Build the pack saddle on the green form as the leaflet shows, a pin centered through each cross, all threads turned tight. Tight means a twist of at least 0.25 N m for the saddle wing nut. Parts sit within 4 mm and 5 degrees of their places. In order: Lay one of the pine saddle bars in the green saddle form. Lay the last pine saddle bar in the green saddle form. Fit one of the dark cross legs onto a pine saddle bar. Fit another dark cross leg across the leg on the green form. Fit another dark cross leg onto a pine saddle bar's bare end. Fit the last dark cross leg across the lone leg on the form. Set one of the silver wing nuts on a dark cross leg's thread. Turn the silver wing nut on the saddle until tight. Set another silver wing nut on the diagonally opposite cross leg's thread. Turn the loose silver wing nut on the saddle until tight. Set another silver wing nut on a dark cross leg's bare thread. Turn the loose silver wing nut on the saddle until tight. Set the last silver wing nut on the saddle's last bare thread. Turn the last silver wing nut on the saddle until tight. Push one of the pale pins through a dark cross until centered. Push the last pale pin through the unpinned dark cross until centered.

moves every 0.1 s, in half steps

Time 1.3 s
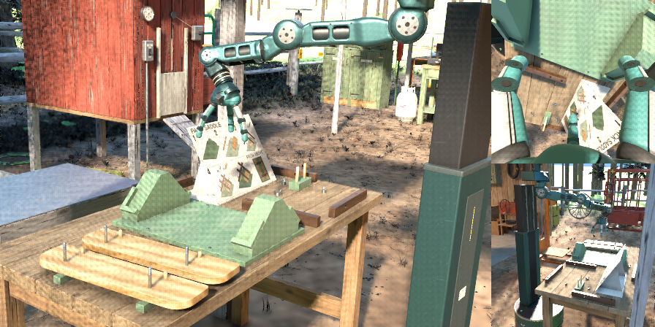C514 R482593700500600500427500568148t500416653i573542653m427542653e529514693

hold
Rt500498499i502501499m498501499
Rt500491495i508505495m492505495
Rt500483489i515509490m485509490
Rt500479486i519511487m481511487
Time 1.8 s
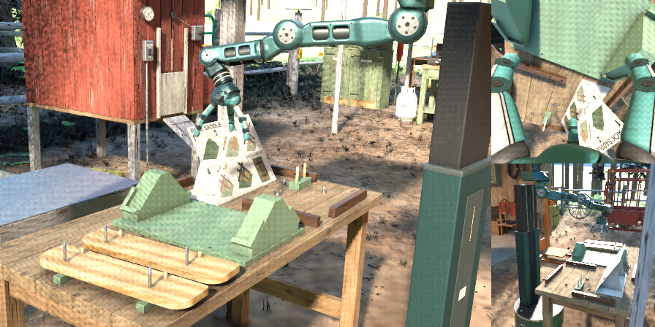C514 R482593700500600500427500568148t500404645i582548647m418548647e529514693

Rt500483487i515509488m485509488
hold
Rt500498496
Rt500500499i502501499m498501499
hold
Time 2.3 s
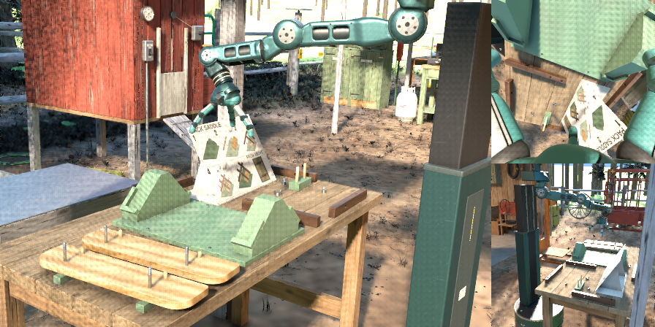C514 R482593700500600500427500568148t500392635i593554638m407554638e529514693

R499500502
R499502508502504501500
R500506519502508501500
R497508531503514503500
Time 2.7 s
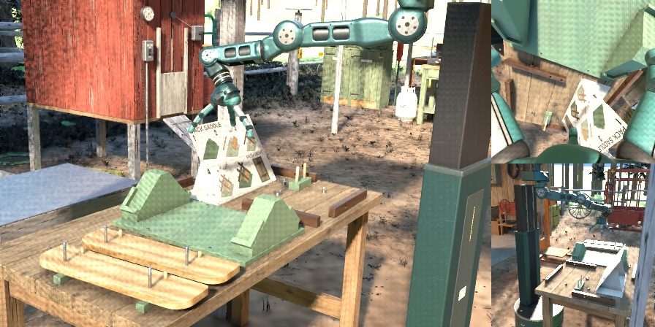C514 R482593701500600501428499570148t500391635i595555637m405555637e529516694

R499514544505518504500
R499516557507524505500
R503520569508530507500e520540535
R506522579508536507500e530546536
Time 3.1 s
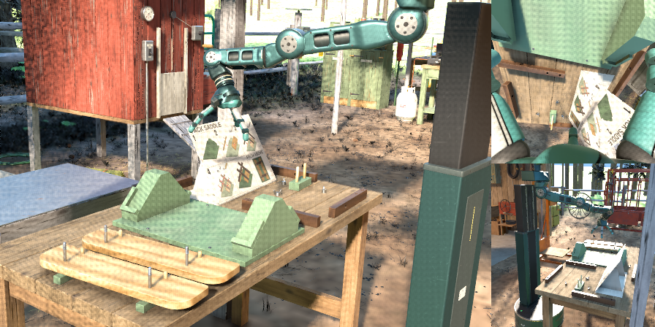C514 R482596712497600506441494580148t500391635i595555637m405555637e533522699

R513524588510540508500e532554541
R521524595510544508500
R530522600509546510500
R542522602509550510500
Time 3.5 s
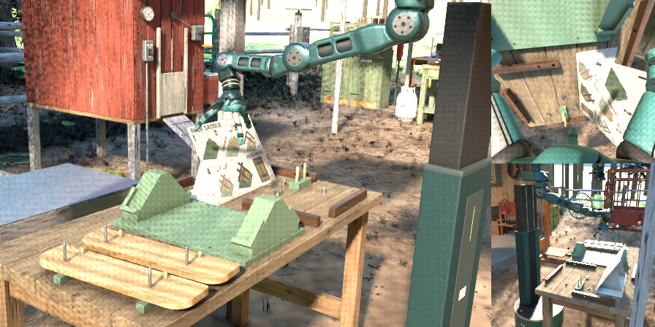C514 R486601731494599513468486594148t500391635i595555637m405555637e540533708

R553522602509554510500
R565520598509556510500
R575518593507558509500
R584514585507558511500
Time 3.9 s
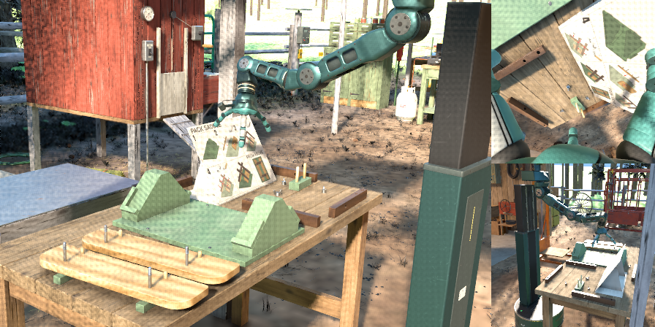C514 R498605752495598521508479598148t500391635i595555637m405555637e554548715

R590510575507558511500
R598508565505558510500
R600504553502556511500
R602502541502554511500
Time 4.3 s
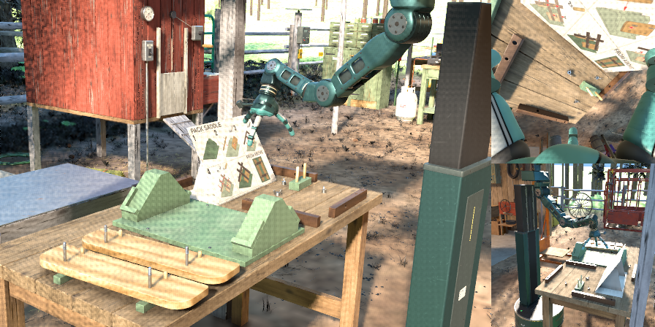C514 R518607766497597526548479585148t500391635i595555637m405555637e570561716

R600500529502552511500
R595496519500550511500
R590494511500544511500
R582492502500540511500
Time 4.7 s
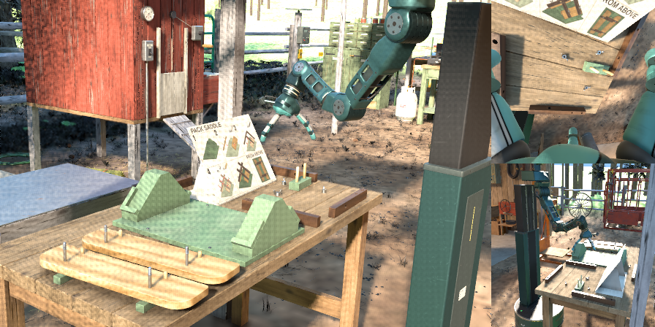C514 R537606770498596527576484563148t500391635i595555637m405555637e584571713

R576492495501538509500
R567492492499534508500
R555492490499528508500
R544492490499522508500
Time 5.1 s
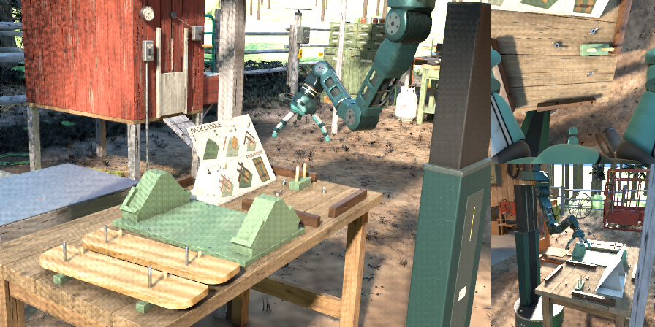C514 R551604769497596527590490543148t500391635i595555637m405555637e593578707

R535494491501518504500
R526496492499514504500
R517498495499508502500
hold
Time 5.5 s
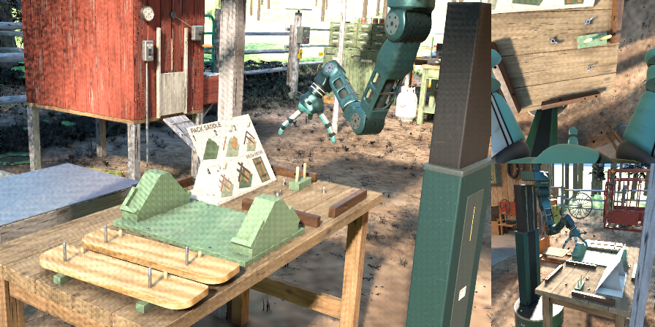C514 R557603767497596527594493534148t500391635i595555637m405555637e596580704

R501500498
hold
hold
hold
B500500502
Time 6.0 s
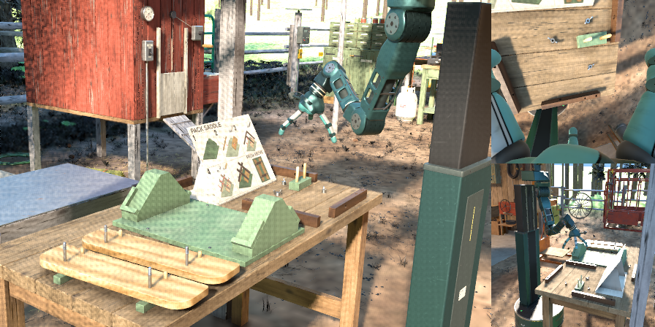C514 R557603767497596527594493534148t500391635i595555637m405555637e596580704

B499500508
B498500517
R500498500 B496500526
B495500533
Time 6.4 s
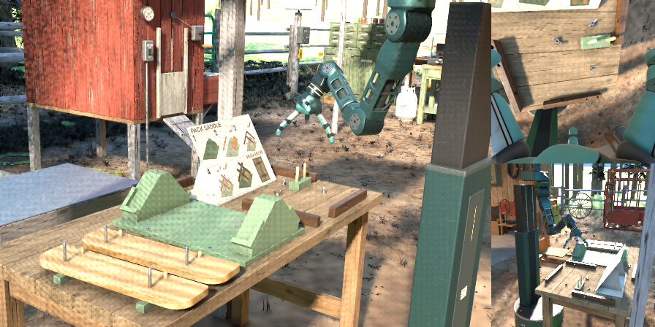C514 R553603764496596527592493538148t500391635i595555637m405555637e595580702

R499498497 B494500540
B493500548
B492500555
B491500561
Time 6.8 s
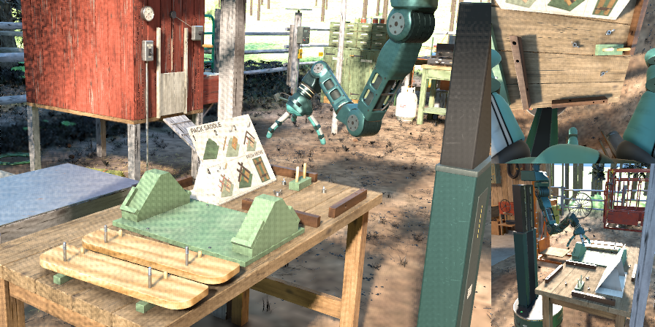C514 R542603752493596526587493549148t500391635i595555637m405555637e591580696

B491499567
R499500497 B490499572
B489499576
B488499580
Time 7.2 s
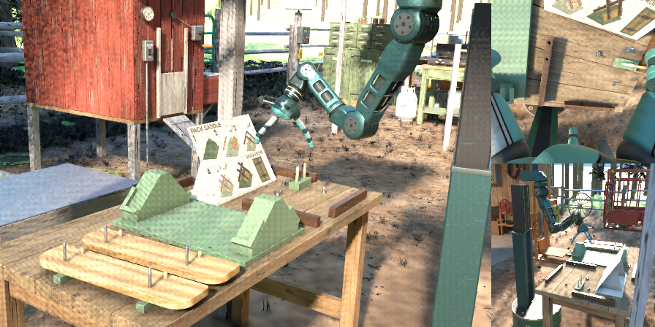C514 R527603731488596524575493566148t500391635i595555637m405555637e586580686

B488499584
B488499586
R500500500 B487499588
B487499589
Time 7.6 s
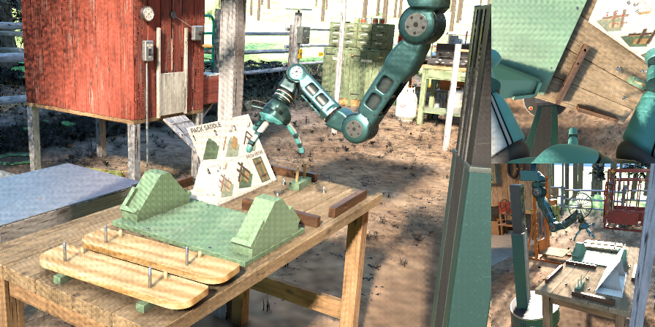C514 R516603702482596521557493582148t500391635i595555637m405555637e584580673

B487499590
B487499590
B487499589
B488499586
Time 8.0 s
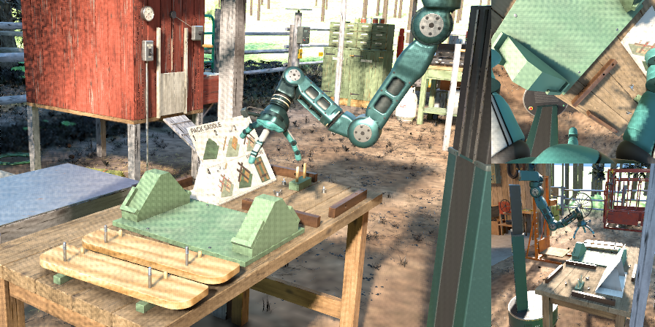C514 R512603670477596516535493594148t500391635i595555637m405555637e585580659

B488499583
B489499580
B489499576
B490499571
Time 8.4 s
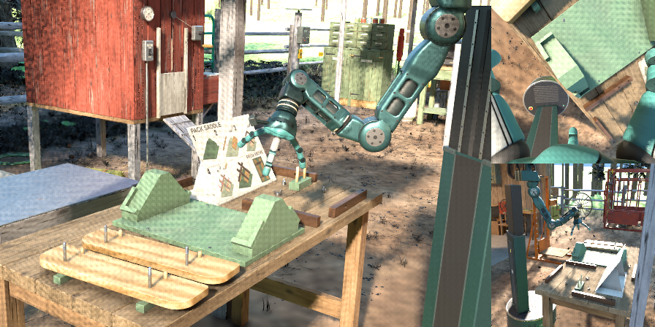C514 R514603644475596511515493599148t500391635i595555637m405555637e589580647

B490499566
R499500502 B491499560
B492499553
R499500502 B494499546
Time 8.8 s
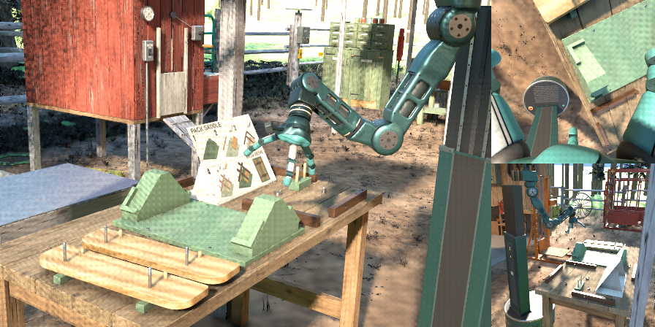C514 R522603620473596505495493600148t500391635i595555637m405555637e594580639

B495499539
B495499532
B496499525
R499500502 B498499516
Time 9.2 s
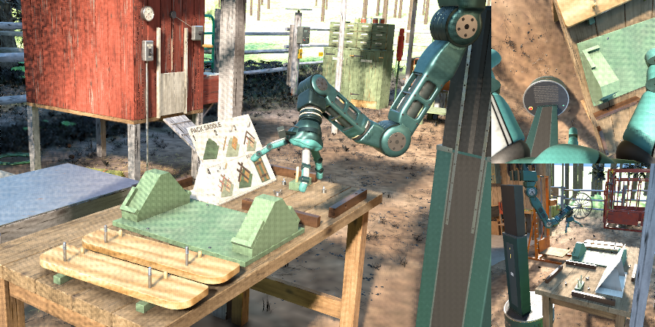C514 R527603609473596503485493599148t500391635i595555637m405555637e597580634

R499500504 B499499508
B502500501
B509499497
B518499493
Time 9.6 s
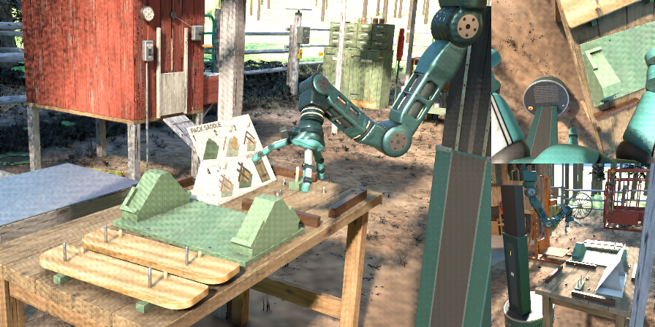C514 R527603608472596502484493599148t500391635i595555637m405555637e596580633

B526499491
B534499491
B542499489
B549499485
